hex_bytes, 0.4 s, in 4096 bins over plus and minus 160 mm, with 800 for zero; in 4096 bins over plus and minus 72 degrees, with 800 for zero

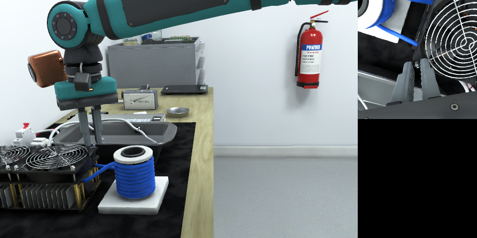R -186 223 610, 0 100 0, -89 0 -46, 11. Camera 328, -1 29 96, 100 4 0

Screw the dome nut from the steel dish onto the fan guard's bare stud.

8037F67FD7F97F82D9E53
